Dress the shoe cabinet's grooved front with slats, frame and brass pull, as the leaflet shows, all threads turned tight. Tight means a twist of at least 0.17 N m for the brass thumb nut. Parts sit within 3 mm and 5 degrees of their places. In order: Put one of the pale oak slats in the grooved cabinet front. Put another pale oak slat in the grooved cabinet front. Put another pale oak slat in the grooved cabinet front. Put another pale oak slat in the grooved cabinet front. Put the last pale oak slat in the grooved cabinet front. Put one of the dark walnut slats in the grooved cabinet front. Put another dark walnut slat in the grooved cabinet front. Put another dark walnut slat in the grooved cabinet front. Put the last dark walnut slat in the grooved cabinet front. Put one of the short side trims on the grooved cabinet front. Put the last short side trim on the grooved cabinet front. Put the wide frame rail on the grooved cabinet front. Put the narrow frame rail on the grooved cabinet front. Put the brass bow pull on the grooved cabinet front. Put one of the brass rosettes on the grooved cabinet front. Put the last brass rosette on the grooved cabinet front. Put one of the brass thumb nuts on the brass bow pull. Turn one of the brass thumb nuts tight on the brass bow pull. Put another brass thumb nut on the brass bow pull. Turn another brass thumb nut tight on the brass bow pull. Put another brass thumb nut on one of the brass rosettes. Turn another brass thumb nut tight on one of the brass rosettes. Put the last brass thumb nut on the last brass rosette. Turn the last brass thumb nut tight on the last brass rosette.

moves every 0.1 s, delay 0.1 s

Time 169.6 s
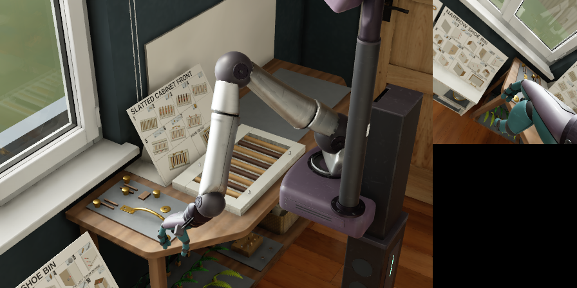C533 R465816602499600501418499557045t515517625i523577626m506577626r490540566l479539559e508689631

R493500521500515500500t501514498i500493499m500493498r500501498l500501499
R490499527500519500500t500504500i500494500m500494500r500501500l500500501
R489499532500522500500i500496501m500496501r500500501l500500501
R487499534500524500500t499501501i500496500m500497501
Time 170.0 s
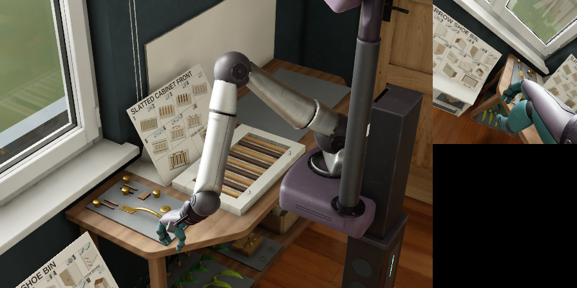C533 R462816609499600501428499570028t516526624i524569625m506569625r490541565l478539559e507691633

R488500535500524500500t500503500i500497500m500497500
R487500534500524500500t500508498i500494498m500495498r500500499l501500499
R488499535500524500500t502518494i499490497m499490496r500500497l501500497
R487499534500524500500t500503500i500498500m500498500r500500499l500500499
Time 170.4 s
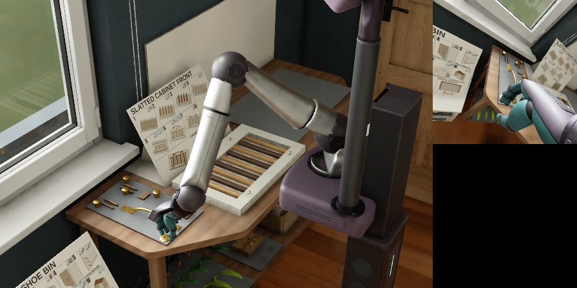C533 R458817621499600501450499587019t515530623i523564625m506565624r490540566l479539560e505693638

R487499535500525500500t500506499i500498500m500498500r500500498l500501498
R487500534500524500500t499490503i501506502m500505502r500500502l500500502
R487499534500524500500
R488499534500524500500m500503501
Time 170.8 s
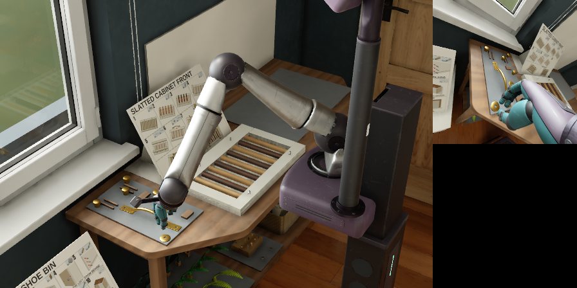C533 R452817634500600501480499598018t515531623i524564625m506564625r490540566l479539559e503696642

R488499535500524500500
R488499535500524500500
R487500535500524500500
R487499534499524500500
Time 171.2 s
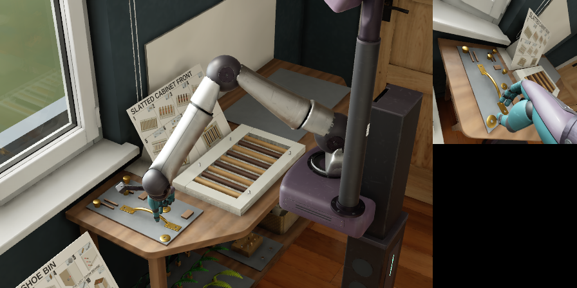C533 R448817644500600501505499600022t515528624i524565625m506565625r490540566l479539560e501701647

R487499534499525500500
R488500534500524501500
R488504534500524501500
R489511531500522500500
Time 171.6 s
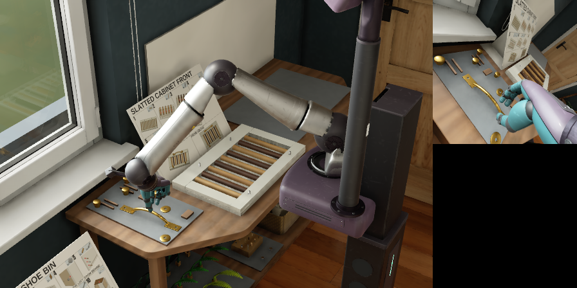C533 R443817656500600500536500593022t515528624i524565625m506565625r490540566l479539560e499708652

R492518523500516500500
R496523514500509500500
R499518506
R501510502
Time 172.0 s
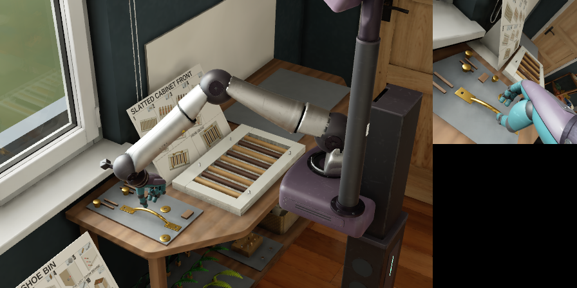C533 R441824662500600500549500587022t515528624i524565625m506565625r490540566l479539560e496717654

hold
hold
hold
R501504500500501500500
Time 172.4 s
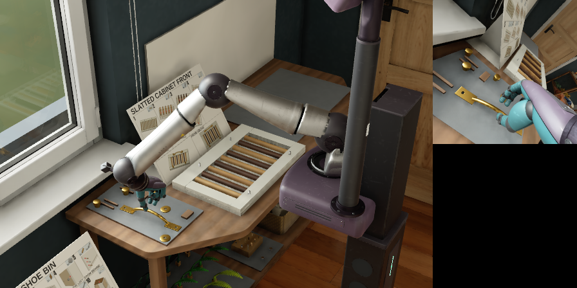C533 R441825663500600500549500587022t515528624i524565625m506565625r490540566l479539560e496717654

R501510500
R501514500
R501515500500501501500
hold
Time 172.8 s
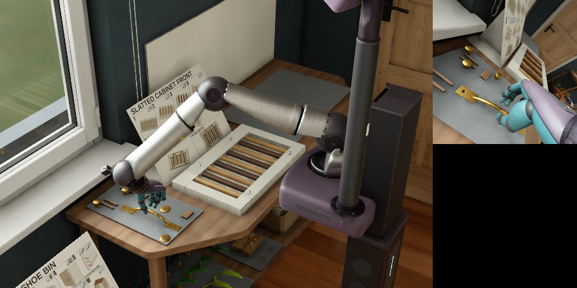C533 R441829663500600500550500587022t515528624i524565625m506565625r490540566l479539560e495720654

R501505500
hold
Rt500505500i500495500m500495500
hold
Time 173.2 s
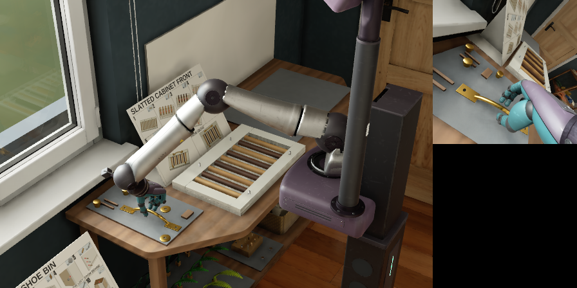C533 R440830662500600500550500586021t515529624i524565625m506564625r490540566l479539560e495721654

Ri500495500m500495500
Rt500503500i500494500m500495500
Rt500503500i500495500m500495500
Rt500503500i500494500m500495500
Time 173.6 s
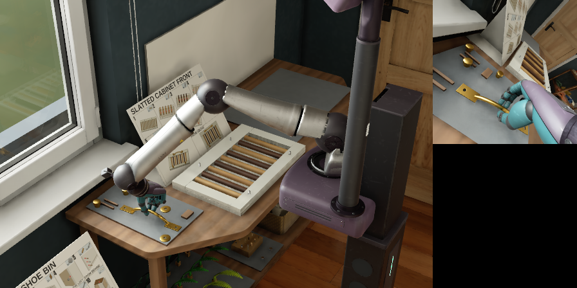C533 R440830663500600500550500586009t515534624i524558626m506558625r490540566l479539560e495721654

Rt500504500i500497500m500501500
Rt500505499i499497499m500498499r500500499l500500499
Rt501511496i498494497m500495497r500500497l501500497
Rt501516494i498491496m499492496
R501497500r500500497
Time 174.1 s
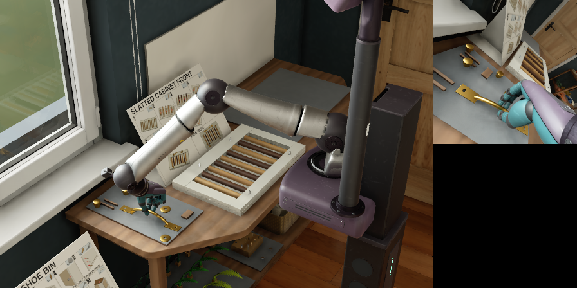C533 R440830662500600500550500586006t515536624i524556625m506556625r490540564l479539558e495721654

R501488500t501516494i498491497m499492497r500500497l501500497
R503476501500499500500e504482499
R510464507500496500500r500500497
R519459514500491500500r500500497l500500498
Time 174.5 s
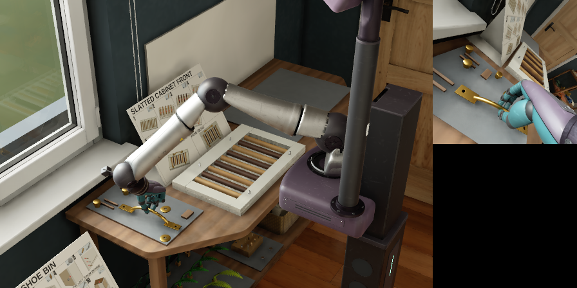C533 R441826663500600500550500587005t515536624i524556626m506556625r490540561l480539555e496716654

R531468523500485500500
R539482529500480500500
R543494534500478500500i498490496r500501498l500501498
R543498537500476499500
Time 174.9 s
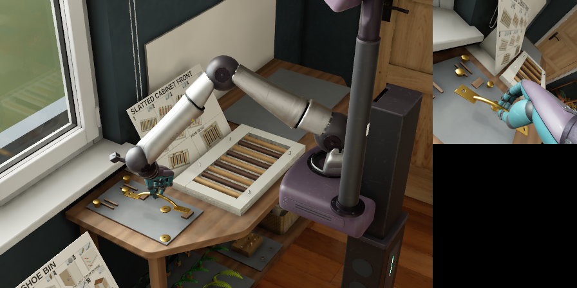C533 R450817670499600500534500594005t515536624i524556626m506556625r491540559l479539553e505700661

R540498540500476499500
R538498543500476500500t502516495r499501499l500501499
R533499545500477500500e525477516
R530499548500477500500
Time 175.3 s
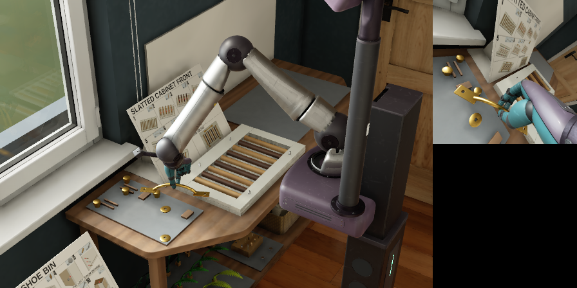C533 R463817684500600500507500600005t515536624i524555625m506556625r490541557l479540551e514691668

R527499549500476500500i498491497r500502499l500501499
R526498551500476500500
R526499552500476500500
R525498552500476500500
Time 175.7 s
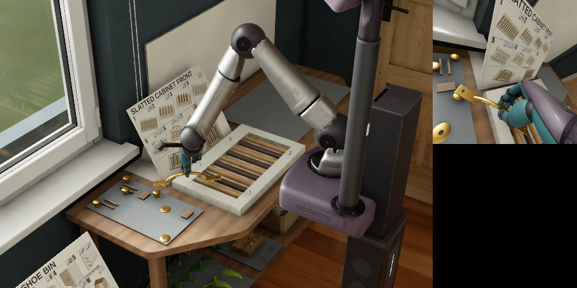C533 R472817700500600500479500598005t515536624i524555626m506556625r490543556l478542551e522686674

R525499552500477500500
R526499552500477501500
R526499552500477501500
R526499552500476501500
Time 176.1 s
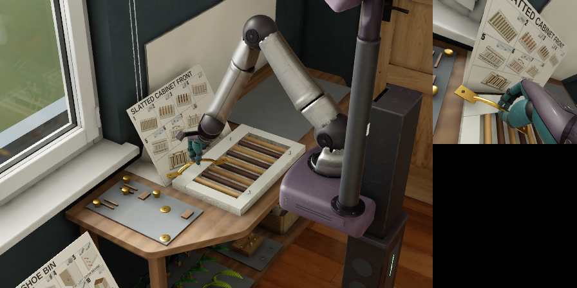C533 R480817718500600500454500589005t515536624i524555626m506556625r490543556l478542550e532685684

R525499552500476500500
R524498552500476500500
R524498551501477501500
R523499548501478501500
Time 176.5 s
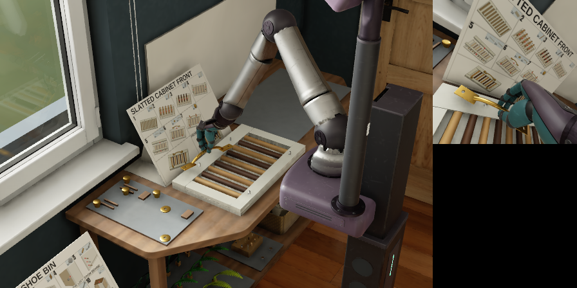C533 R488817735501600499431501572005t515536624i524555626m506556625r490543556l478542550e549688699

R519504539501482501500
R513509528500487501500
R507509514
hold
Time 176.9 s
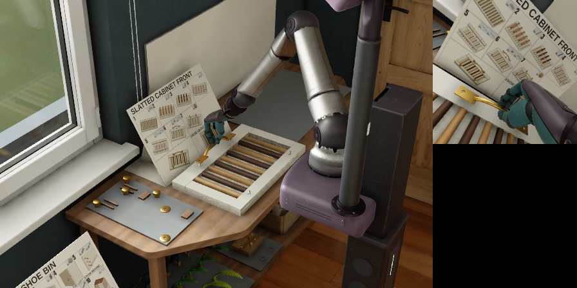C533 R494819748500600500418501557005t515536624i524555626m506556625r490543556l478542550e563696709

hold
hold
hold
hold
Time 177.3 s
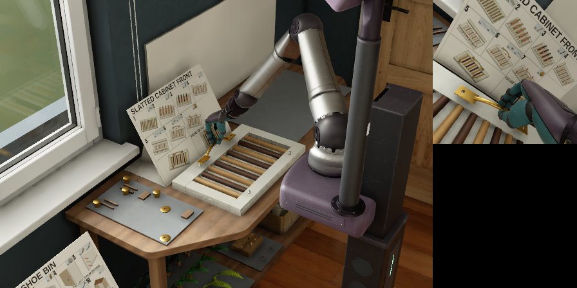C533 R494820748500600500417500556005t515536624i524555626m506556625r490543556l478542550e563696710

hold
R499499498
hold
hold
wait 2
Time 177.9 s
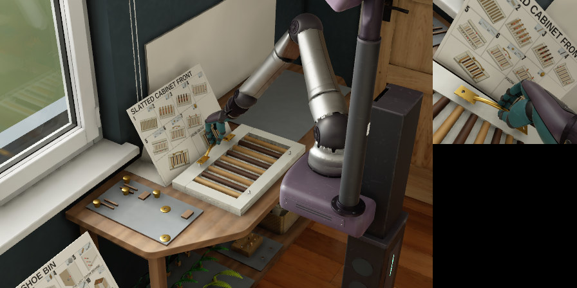C533 R493820748500600500417500556005t515536624i524555626m506556625r490543556l478542550e563696710

R500499499502501501500
R500499499503501502500
R499499499503502503500
R499500499503502503500
R499503499503502503500
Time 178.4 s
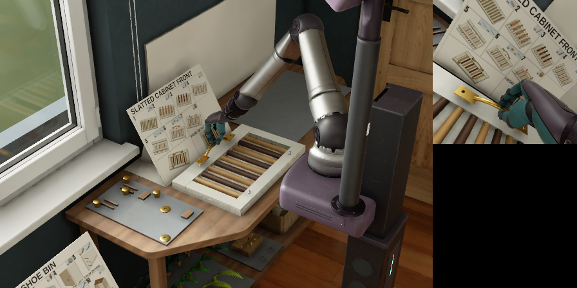C533 R493820748497600503419496558005t515536624i524555626m506556625r490543556l478542550e565697711

R500505499
R501505499
hold
hold
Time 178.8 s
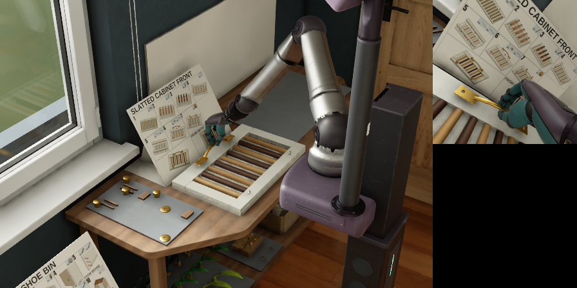C533 R493822748496600505419494559005t515536624i524555626m506556625r490543556l478542550e566700712

hold
R500503499
R500507499
R500507499
R500504499
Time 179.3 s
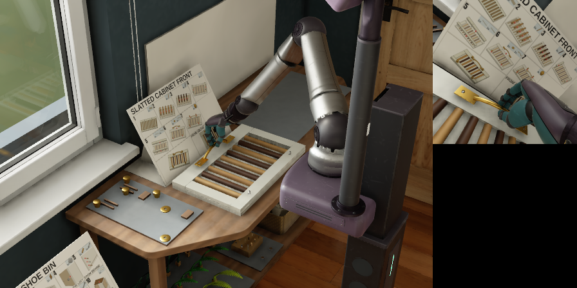C533 R493824748496600505419494559005t515536624i524555626m506556625r490543556l478542550e566701713

Rt503516494i498490496
hold
hold
Rt501508497i498495498m500496498
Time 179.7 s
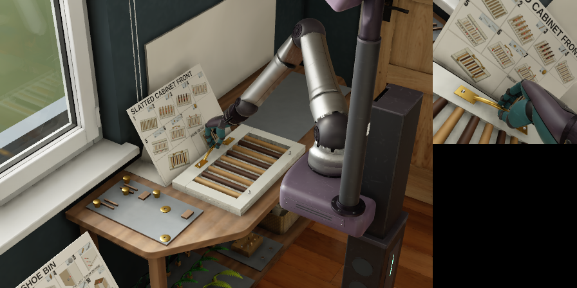C533 R493824748496600505419494559005t515536624i524555626m506556625r490543556l478542550e566702713

Rt499500500i499500500m500500501
Rt500498500i500503500m500502500
Rt500496500i500505500m500505500
Rt500494500i501510500m500508499r500499502l500499501
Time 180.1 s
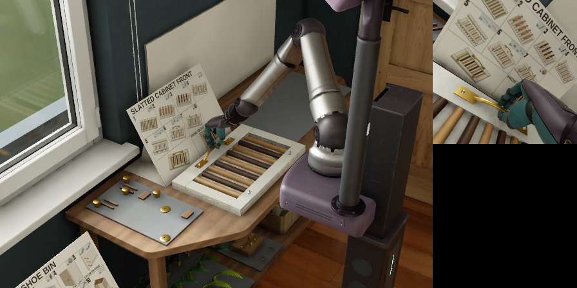C533 R493824748496600505419494559009t515533624i524557626m506557626r490543556l478542550e566702713

Ri500507500m500506500r500497503l500499503
Rt500498500r500498506l501498506
Rt500501500i499500500r500499504l501499504
Rr500500503
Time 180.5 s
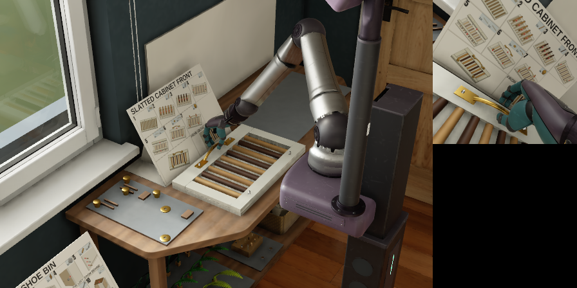C533 R493824748496600505419494559021t515529624i524564626m506564626r490540560l478540555e566702713

Rr500500502l500500502
R501494499r500500502
R501485499r500500502
R501478500m501500500r500500502l500500502
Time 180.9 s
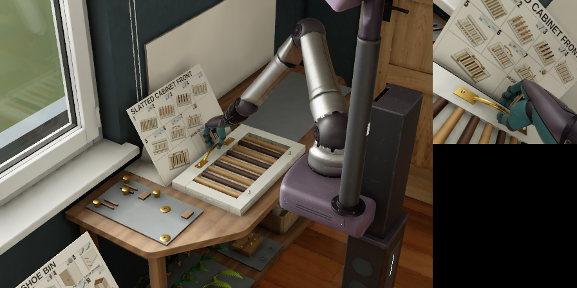C533 R493823748496600505419494559019t515530624i523564626m506564626r490540563l478540557e566700712

R500475499r500500502
R500479499r500500502
Rl501500501
R501494500
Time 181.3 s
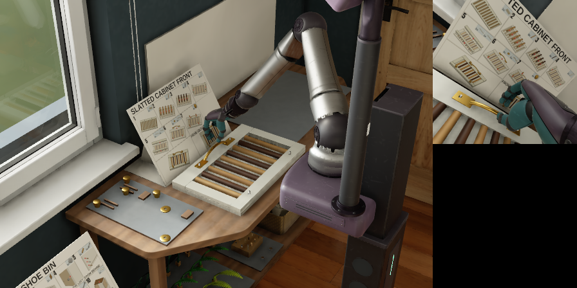C533 R493816748496600505419494559019t515530624i523564626m507564626r490540566l478539559e566695709

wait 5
R501499499
hold
hold
Rt500499500i500502500m500499499
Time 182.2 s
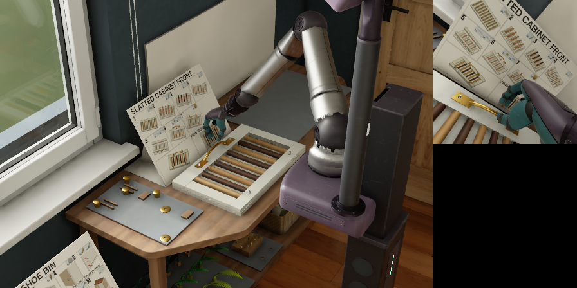C533 R493815748496600505419494559019t515530624i523564626m507564626r490540566l479539559e566694709

Rt500490502i499512502m499492494
Rt500475502i498527502m498481476
Rt501466500i495532500m499482462
Rt500468497i495528497m500490460
Rt500479496i494517495
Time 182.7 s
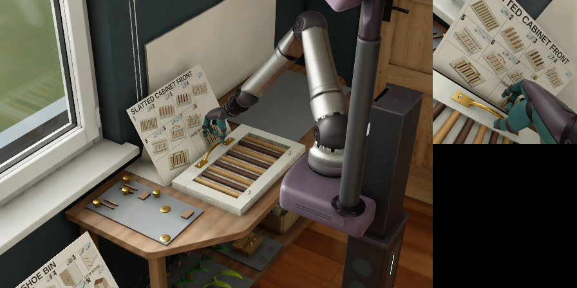C533 R493815748496600505419494559051t515503626i520594627m505544594r490540566l479539559e566694709

Ri496508497m501500488
Rm501499495
hold
hold
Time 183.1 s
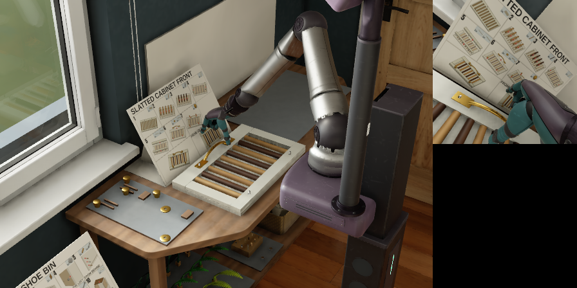C533 R493815748496600505419494559071t515488623i515603625m506543575r490540566l479539559e566694709

R495499490500503500500t500514502i499491501m500500499
R489499479500508500500t501517500i500488501e477491490
R480499463499514500500t500516497i500489500e457485479
R475500451499518499500t500511492e443482468
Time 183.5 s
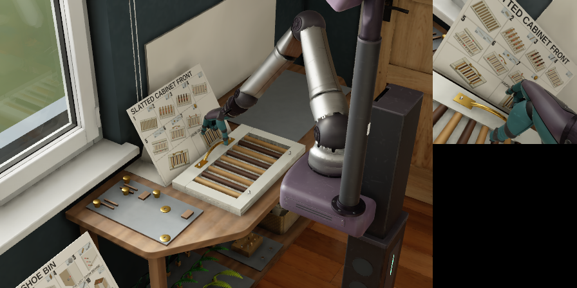C533 R491815745496600505422494563052t515501624i515592627m506543574r490540566l479539559e560692706

R471499444499521499500t501512484i500493489
R469499440499523499500i501489482
R469499439499524499500t501508491i501489484
R469499439499524499500t500504496i501492491e442494451
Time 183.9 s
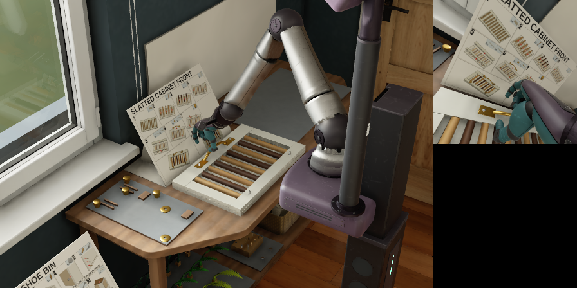C533 R479815724497600504442495582030t516516608i516579610m506543574r490540566l479539559e539686692

R469499439499524499500t500503499i500496498e451500456
R469499439499524499500t500503499i500499499e459505463
R468500438498523499500t500505499i500498499m500500498r500500498l500500499
R469500438498523499500t500501500i500499500m499500500r499500500l500499500
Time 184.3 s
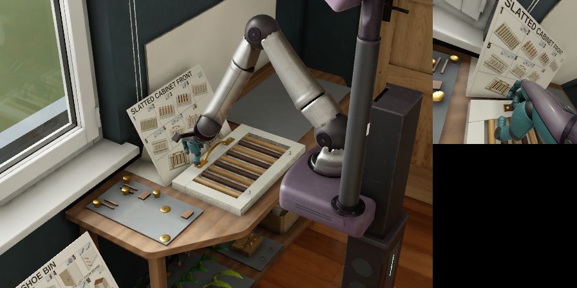C533 R470815707498600503464496593025t516519607i516575607m506543574r490540566l479539559e524687678

R469500438498523499500t500499500m500500501r500500501
R470501439498524499500m500500501r500500501l500500501
R471508441498523499500
R473517446498521500500
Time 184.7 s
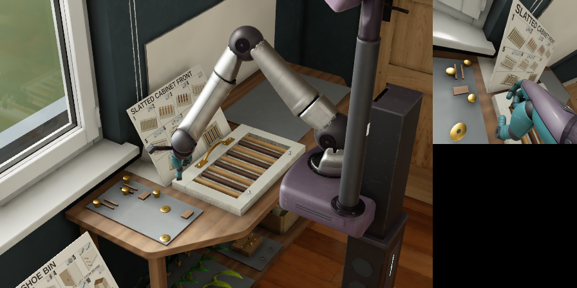C533 R459815686500600501490499599024t516520607i516574608m506543574r490540566l479539560e513693669

R481533462499515500500
R490546479
R498547493
R500539499
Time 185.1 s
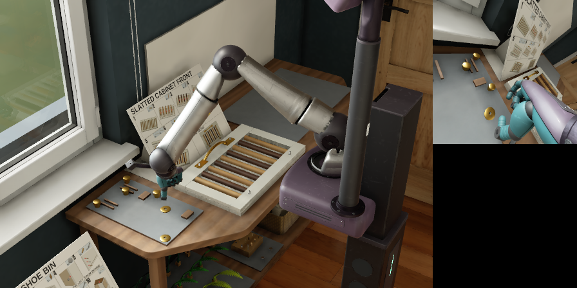C533 R453827674500600500506500600024t516519607i516574608m506543574r490540566l479539560e503706665

R501523500
hold
hold
hold
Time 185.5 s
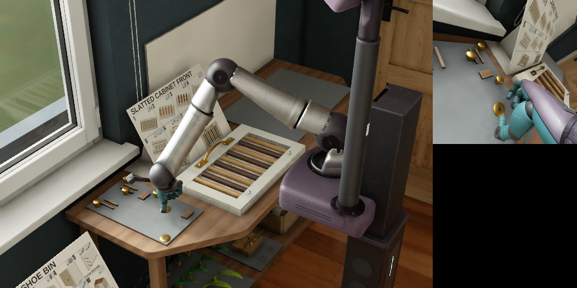C533 R453835674500600500506500600024t516519607i516574608m506543574r490540566l479539560e501711664

hold
R501505500
R501511500
R501516500
R501516500
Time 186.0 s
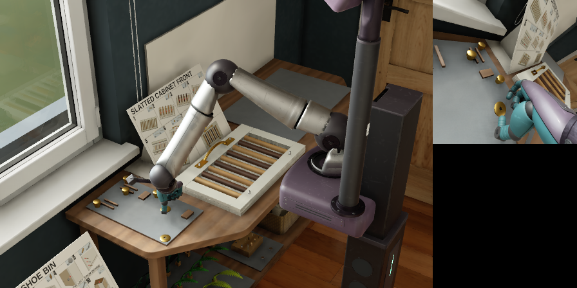C533 R453837674500600500506500600024t516519607i516574608m506543574r490540566l479539560e500713664

R502512500
hold
R501502500i500501501
R501502500499500500500t500505500i500496501
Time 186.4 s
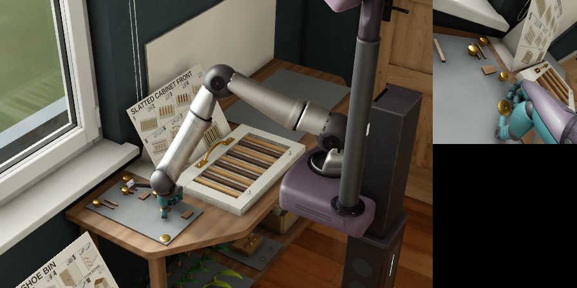C533 R453840674500600501506499600024t516519606i517574607m506543574r490540566l479539560e499715664

hold
hold
Rt501503500i501496501
Ri501496501
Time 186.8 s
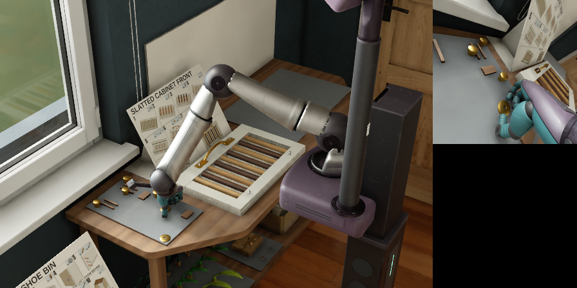C533 R453840674500600500507500600019t516523606i517570607m506543574r490540566l479539560e499715664

Rt501502500i501496501
Rt500498500i499500500
Rt500501499i500498499m500500499r500500499l500500499
Rt500502499i500497499m500500497r500500497l500500497
R502499499t500503500l501500497
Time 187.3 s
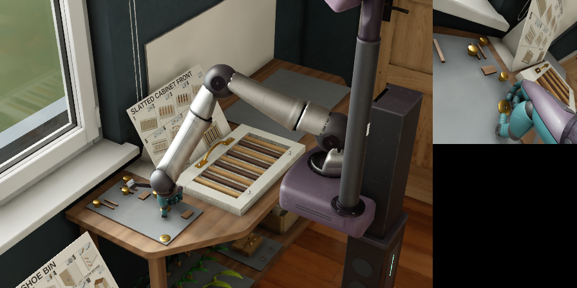C533 R453840674500600500507500600017t517524606i517569606m506544572r490540564l478539558e499715664

R502497499i500496500m500500497r500500497
R501493499m500500497r500500497l501501498
R501489500m500500497l500500498
R501480500t500501499i500498499m500500497r500500497l500500498
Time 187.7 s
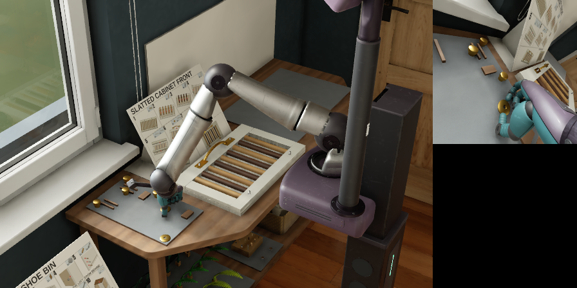C533 R453838673500600500506500600016t517524607i517568608m506544569r490540561l479540555e500714665

R505472501500501500500r500501498l500501498
R518467503500503500500l500501499
R535467507500506500500r500501500
R552476510500508500500
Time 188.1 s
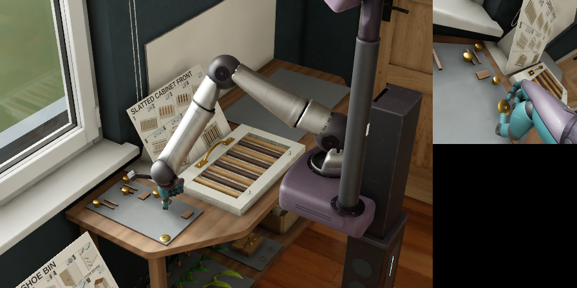C533 R459828675500600500510500599016t517524606i517568607m506544567r490541560l479541554e504705666

R563487512500510500500
R568496513500511500500
R570499513500511500500
R571500514500511500500t500502499i500497499r500501499
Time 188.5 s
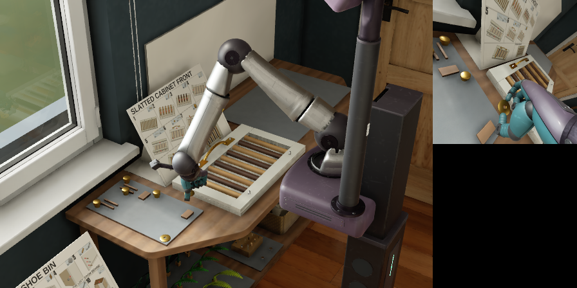C533 R478826678499600500521500598016t517524606i517568607m506544567r490541560l479541554e511696669

R571499513500511499500t500501499m500501499
R571500513500512499500i500498499
R571499513500512499500m500500501
R569500513500512500500r500499501
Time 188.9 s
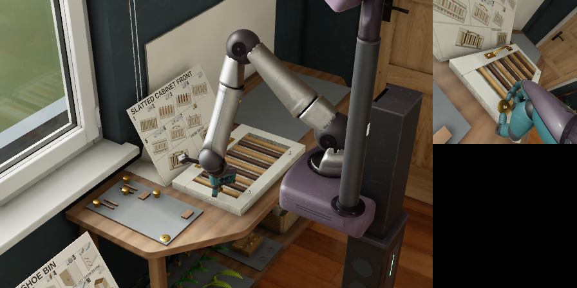C533 R502827683500600500534500594017t517525606i517568607m506544567r490542559l479541554e516691672

R566500513500511500500l500500501
R552506509500508500500
R536512506500505500500
R519512503500503499500
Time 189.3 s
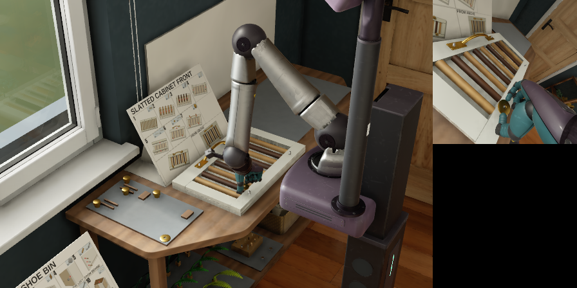C533 R521829686499600500543500590017t517525606i517568607m506544568r490541560l478541555e519691676

hold
hold
hold
hold
R501502500
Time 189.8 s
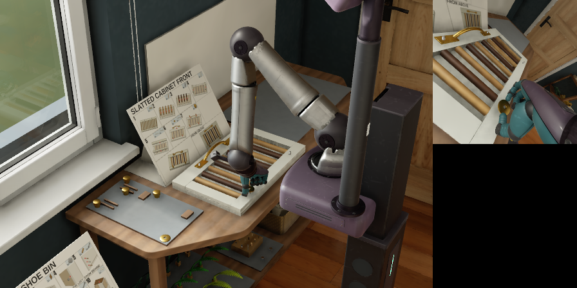C533 R522830687500600500544500590017t517525606i517568607m506544568r490541560l478541555e518693677

R501505500
R501507501
R501507500
hold
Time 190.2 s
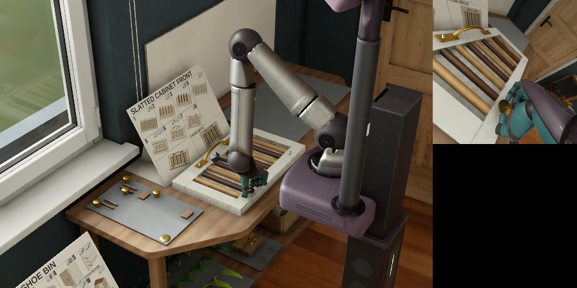C533 R522832687500600500544500590017t517525606i517568607m506544568r490541560l478541555e517695677

hold
hold
hold
R501504500
R501507500
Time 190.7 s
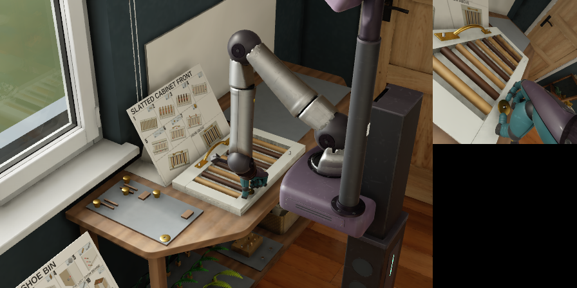C533 R522833687500600500544500590017t517525606i517568607m506544568r490541560l478541555e516695677

R501507500
hold
hold
hold
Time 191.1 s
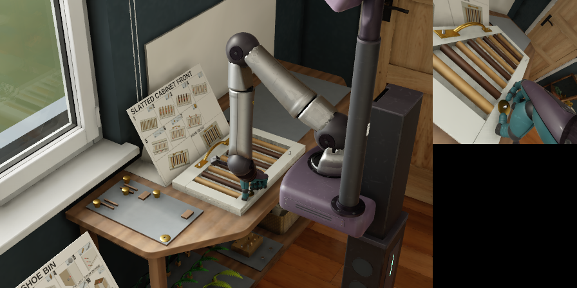C533 R522835687500600500544500590017t517525606i517568607m506544568r490541560l478541555e515697678

Rt501500500i500499500
Rt500499500i500499500
R501499500t500498500i500502500
Rt499496500i499505500
Rt499496500i499506500m500500501r500500501
